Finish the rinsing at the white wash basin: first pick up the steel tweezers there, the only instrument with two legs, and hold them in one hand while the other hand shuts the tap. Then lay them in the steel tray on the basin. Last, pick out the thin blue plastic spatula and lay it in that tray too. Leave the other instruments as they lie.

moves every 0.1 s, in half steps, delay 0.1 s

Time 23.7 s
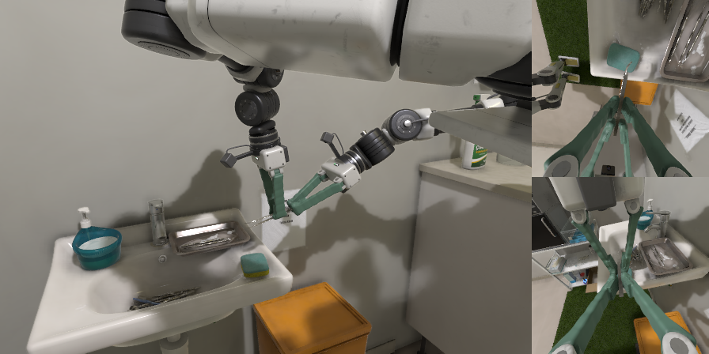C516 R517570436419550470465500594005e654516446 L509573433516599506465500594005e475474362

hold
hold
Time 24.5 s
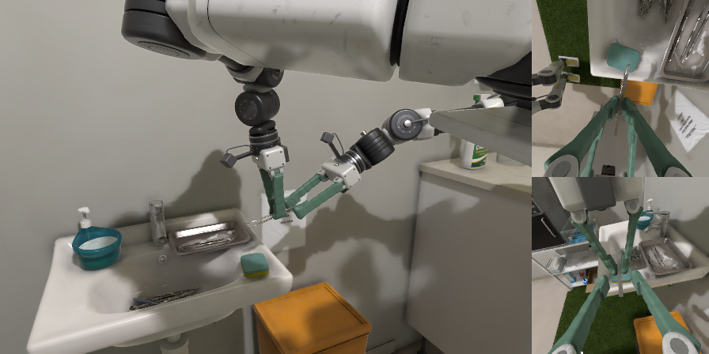C516 R517570436419550470465500594045e654516446 L510573433516599506465500594005e475474362

R542486518
R563482524
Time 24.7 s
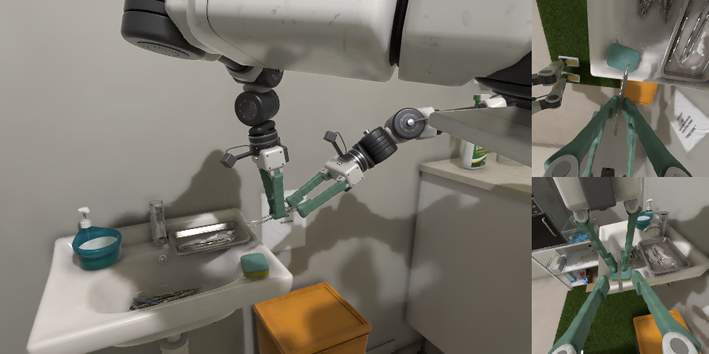C516 R520569437419550470465500594045e656516447 L509573433516598506465500594005e475474362

R577478528 L492502503
R583476529 L473506509501500504500
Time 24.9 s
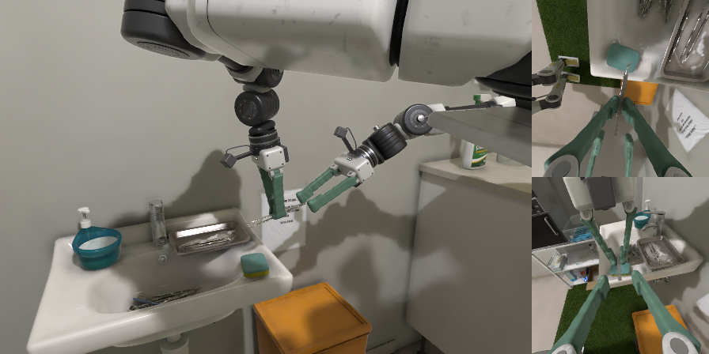C516 R528567440419550470466500594045e663515450 L509573433516598506465500594005e475474362

R583476531 L449512520503498508500
R581478531 L429518537502496512500e514500520
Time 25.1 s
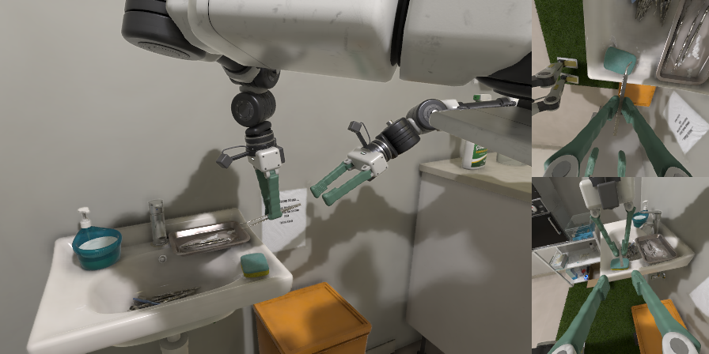C516 R537564443419550470466500594045e672514453 L505574434514599507465499594005e475474362

R573480528 L416522554504494517500e522500535
R563482524 L413524563506494519500e527504542
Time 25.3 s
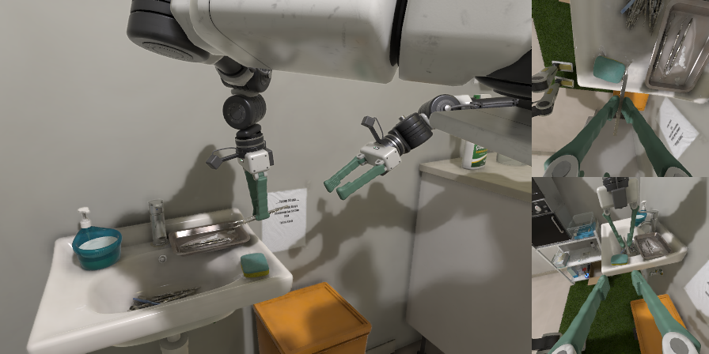C516 R546562446419550470466500594045e681513455 L497576439510599508463496593005e476474364

R548486518 L415526565506494519500
R533490512 L415524565506494519500
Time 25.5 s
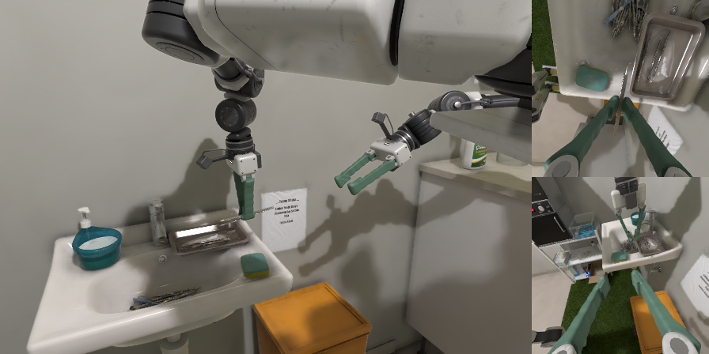C516 R552560449419550470466500594045e688511456 L488579446503600509462493592005e479475369

R517496506 L415524565506494519500
R508500503 L415524564506494519500
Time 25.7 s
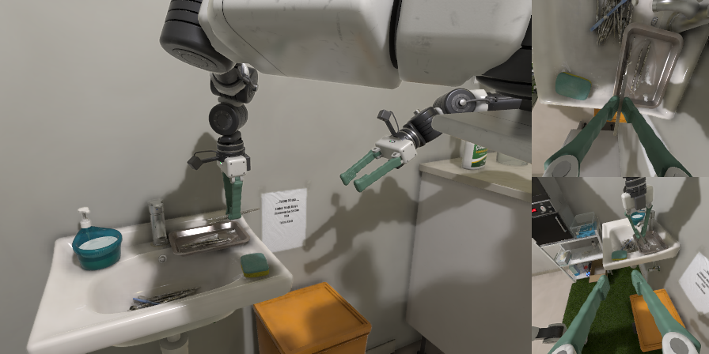C516 R555559450419550470466500594045e692510457 L479581453497599511460489591005e483477375

R502500500 L423528561506494517500
L436534554504496515500
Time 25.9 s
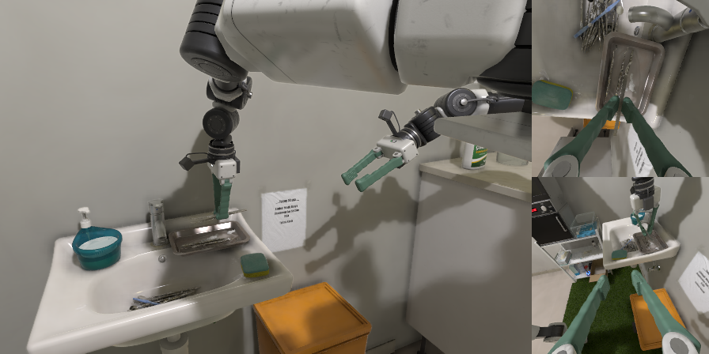C516 R556559450419550470465500594045e692510457 L470584460491599512459485590005e488480381

L454542542503498510500
L472552531
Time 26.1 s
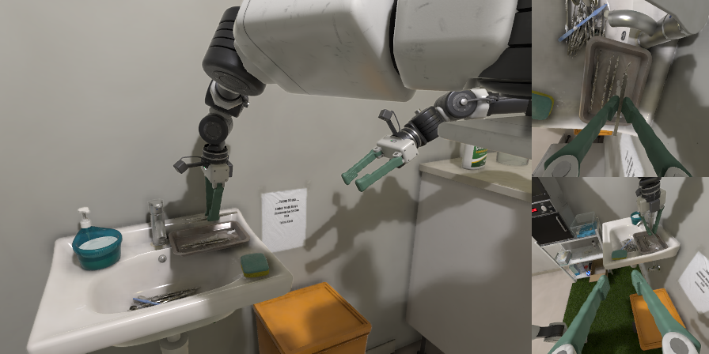C516 R556559450419550470465500594045e693510457 L464588465487598513459483589005e495485387

L485554522e560564534
L494546515e549556525
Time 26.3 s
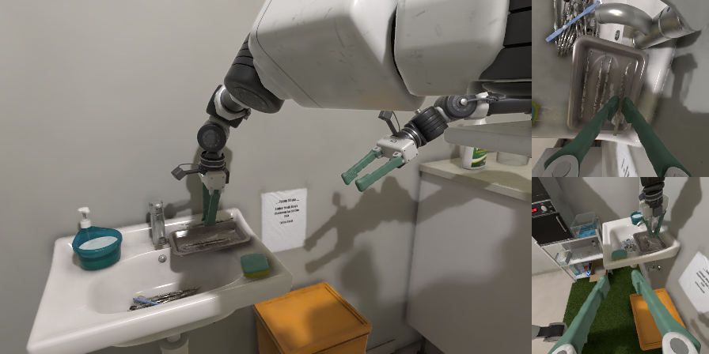C516 R556559450419550470465500594045e692510457 L461594467486598513458482589005e503493392

L497532510502500502500e534544515
L499526506e521532507
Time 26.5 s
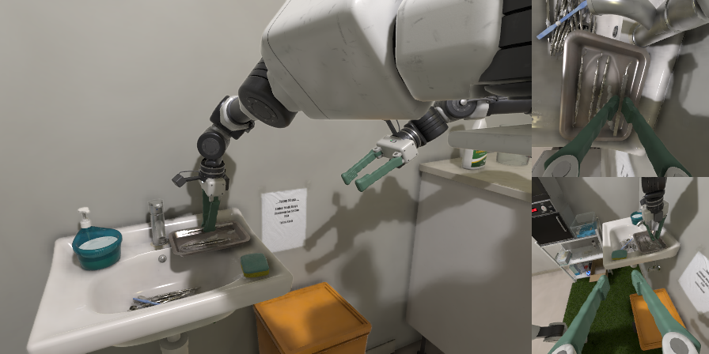C516 R556559450419550470465500594045e692510457 L461598469485598513459482589005e508499395

L500516502
L502510500
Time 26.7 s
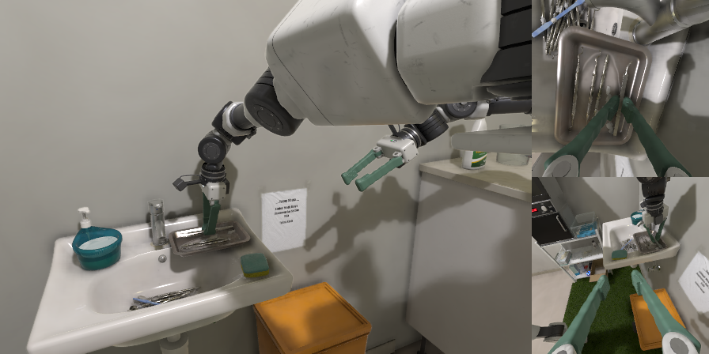C516 R556559450419550470465500594045e692510457 L461600469485598514459481589005e511503396

L500502500
hold
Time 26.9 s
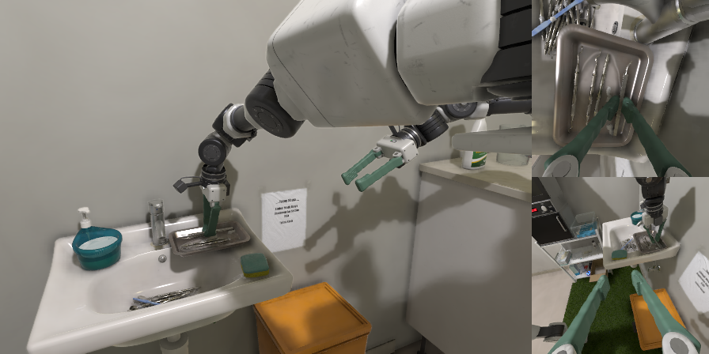C516 R556559450419550470465500594045e692510457 L461601469485598514459481589005e511503396

hold
L500498502500500500510
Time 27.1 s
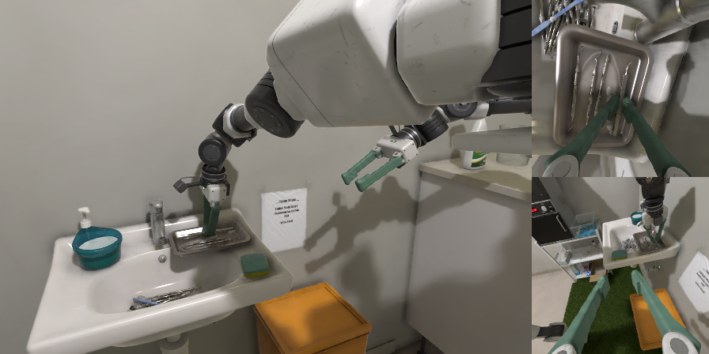C516 R556559450419550470465500594045e692510457 L461601469485598514459481589005e511503396

L498494502
L500482498
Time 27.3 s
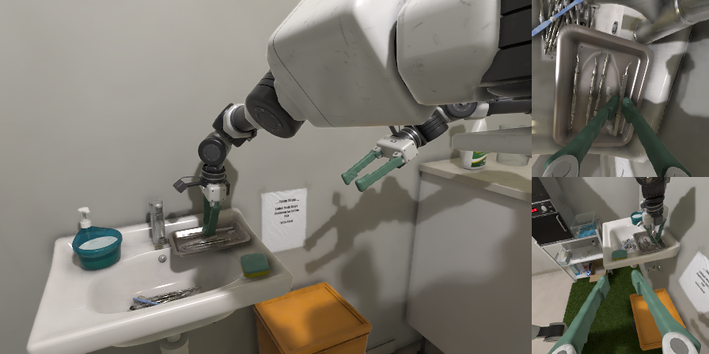C516 R556559450419550470465500594045e692510457 L461601469485598514459481589007e511503396

L501466492
L507454481496508501500
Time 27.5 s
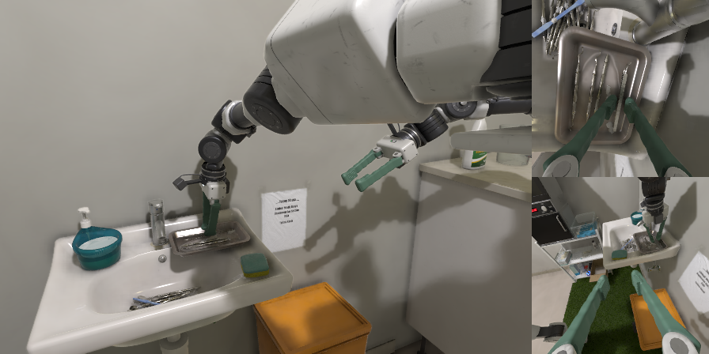C516 R556559450419550470465500594045e692510457 L461598469485598514459481589016e510502396

L512446473494516503510e438442468
L515450464492522503500e435454455
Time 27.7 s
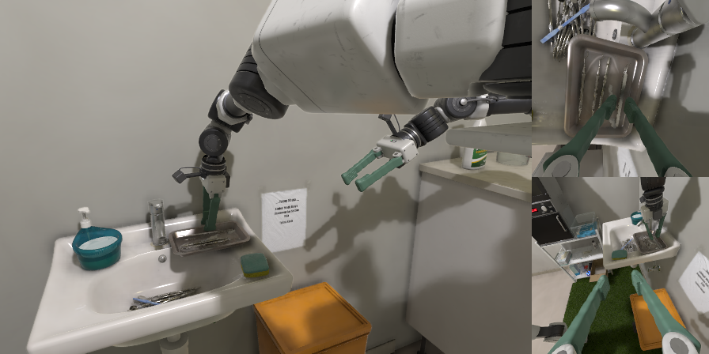C516 R556559450419550470465500594045e692510457 L461593467484598513462482591018e504495393

L514462451492526503500e429466444
L514472441491526505500e431474443
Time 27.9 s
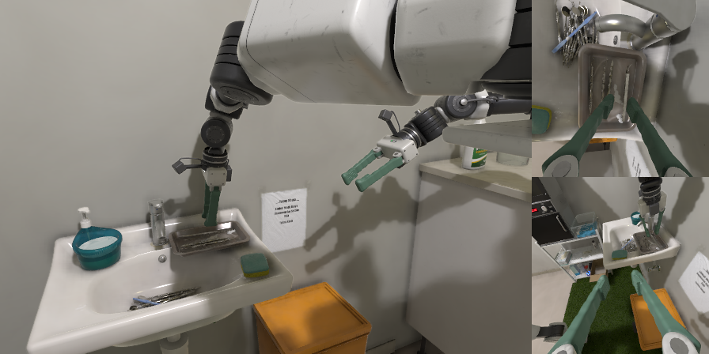C516 R556559450419550470465500594045e692510457 L463588463484598512471484594026e497490388

L512486427489528505500e436484437
L511502413487532504500
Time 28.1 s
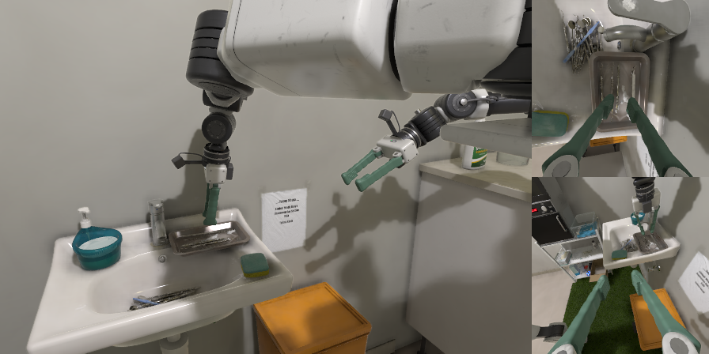C516 R556559450419550470465500594045e692510457 L464585456482598511481486597026e489487381

L500512407487534504500
L488522406487534506500
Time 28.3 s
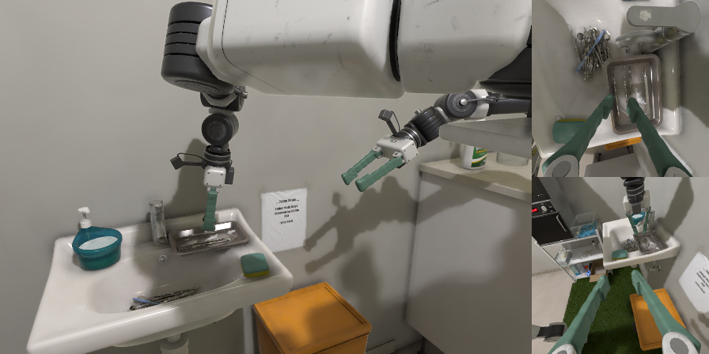C516 R556559450419550470465500594045e692510457 L465585446481598509494490599026e482486374

L476532408487534506500
L465538413487534504500
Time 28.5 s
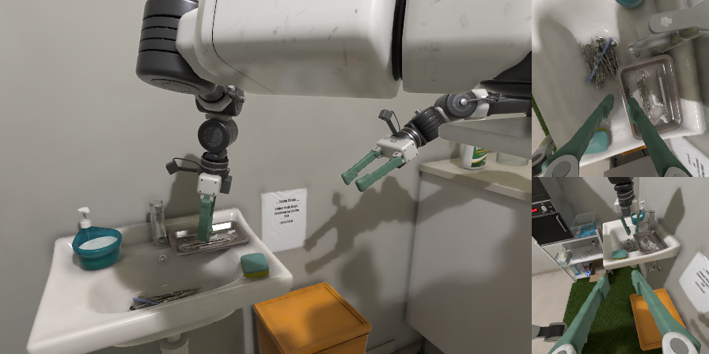C516 R556559450419550470465500594045e692510457 L463588436479598507507494600026e476485366

L462546422487534504500
L466552433487534506500
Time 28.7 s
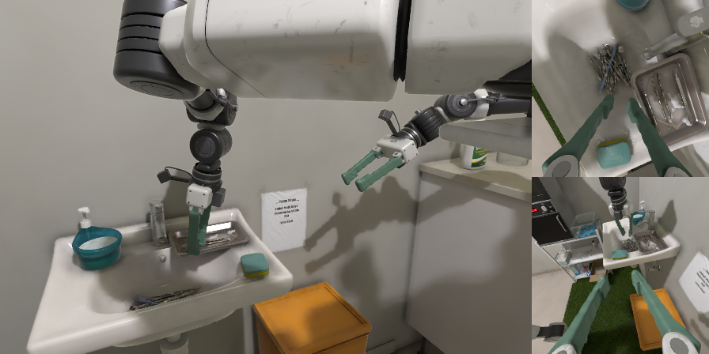C516 R556559450419550470465500594045e692510457 L459592427478597505520499598026e472486359

L474558448491524505500
L483566463496512501500
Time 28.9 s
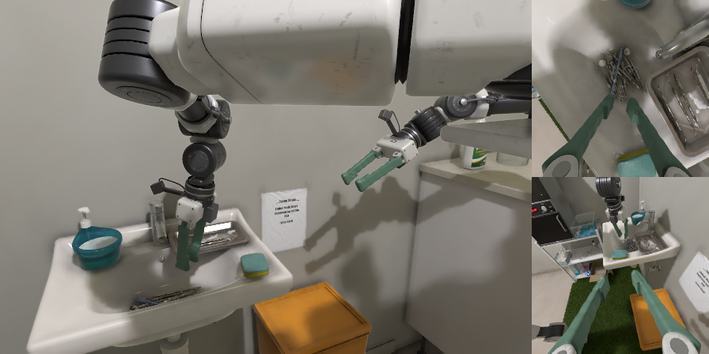C516 R556559450419550470465500594045e692510457 L455598420476597504531504595026e470488354

L489572478498504502500
L495570489e507530509
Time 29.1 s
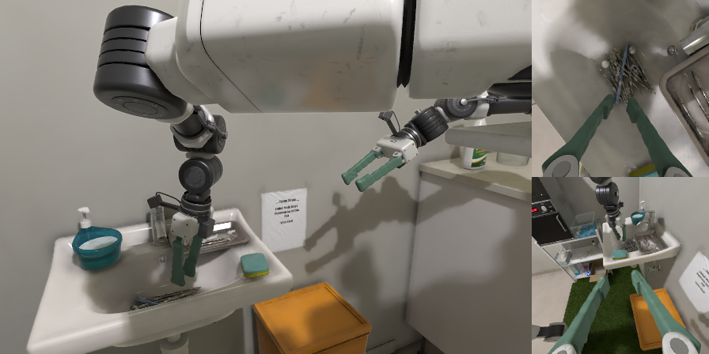C516 R556559450419550470465500594045e692510457 L454606417476597503534505594026e469491352

L499556496
L500540500
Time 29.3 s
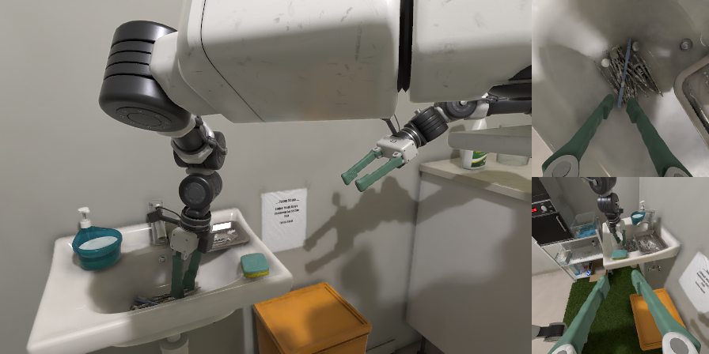C516 R556559450419550470465500594045e692510457 L453613416475597503534506594026e470495353

L500522500
hold
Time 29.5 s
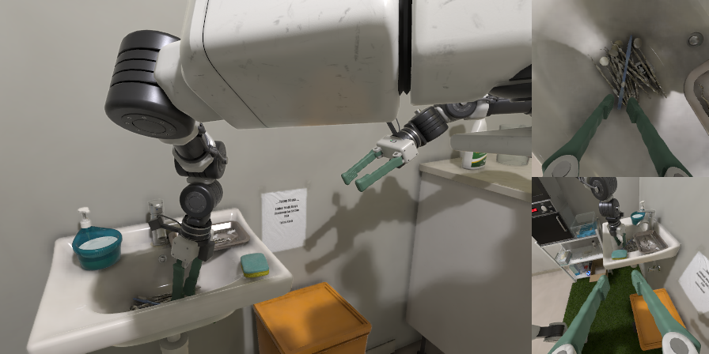C516 R556559450419550470465500594045e692510457 L453617416475597503534506594026e471497355

hold
hold
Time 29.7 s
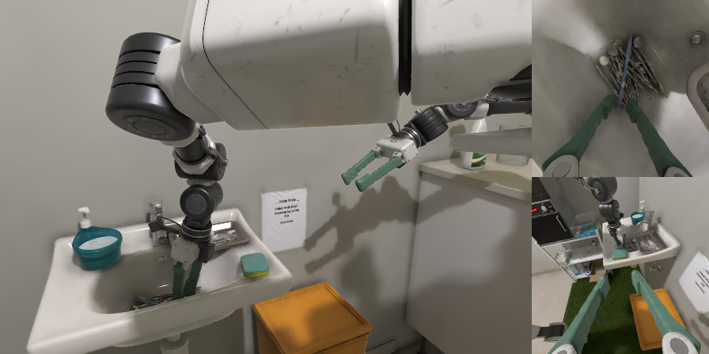C516 R556559450419550470465500594045e692510457 L453617416475597503534505594026e471498355

L500508500502500502488
L502516498503502506500
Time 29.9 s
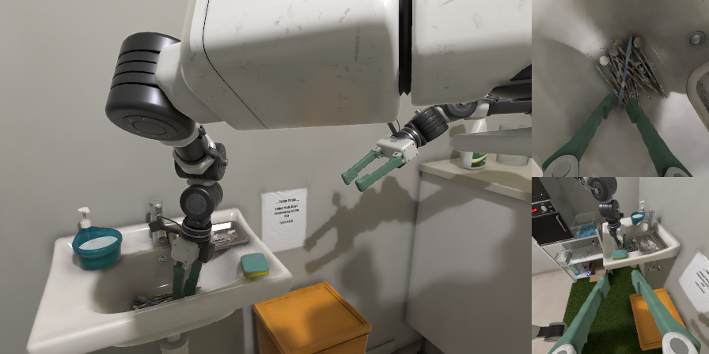C516 R556559450419550470465500594045e692510457 L453617416475597504534505594026e471498355

L504520497505502509500
L502518498505502507500
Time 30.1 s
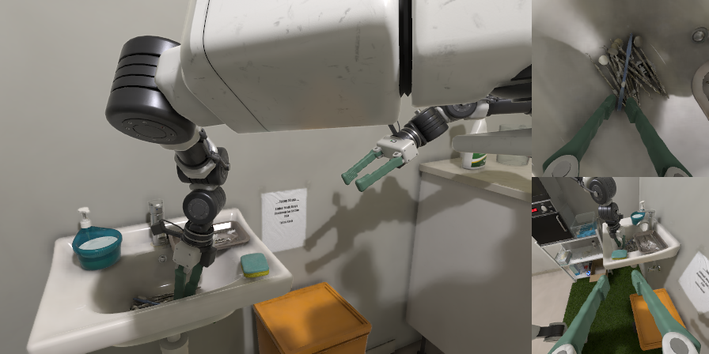C516 R556559450419550470465500594045e692510457 L454619416472596505535505594014e471499354

L500518498503500504500
L502516500
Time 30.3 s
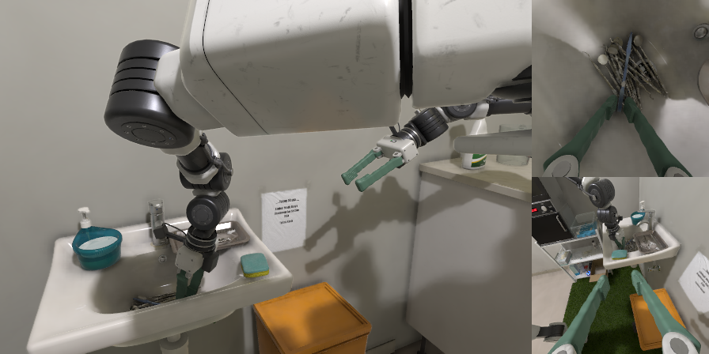C516 R556559450419550470465500594045e692510457 L454621416470595507535504594014e471500354

L500514500
L500512500
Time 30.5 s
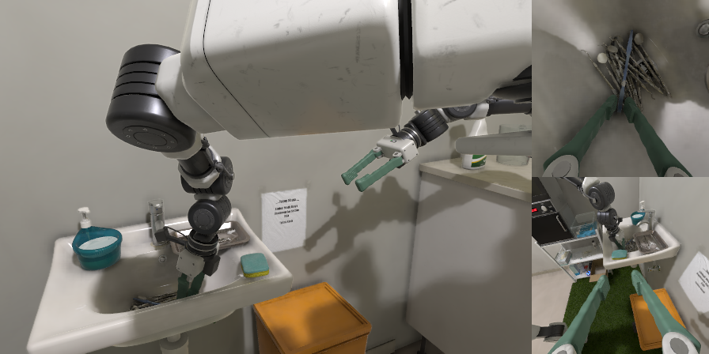C516 R556559450419550470465500594045e692510457 L454623416470595507535504594014e471501354

L500508500
hold
